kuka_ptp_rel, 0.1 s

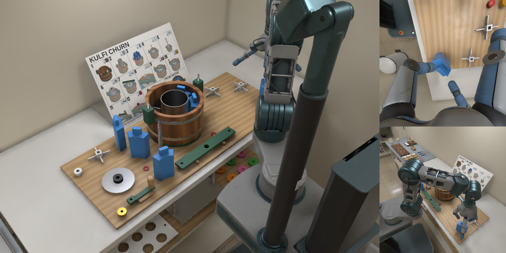R joints 30 13 6 103 0 71 3, 456 -318 189, 0 0 -100, 70 -71 0, 47, tips 0 -33 157, 124 0 138, 0 32 157, -124 0 138. Torso joints 582. Base. Camera -372 686 1039, 59 -44 -68, -60 -80 0

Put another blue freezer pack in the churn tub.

PTP_REL {A1 0.15, A2 0.46, A3 0.78, A4 -0.05, A5 -1.17, A6 -0.38, A7 1.23}
GRIP(46.7)
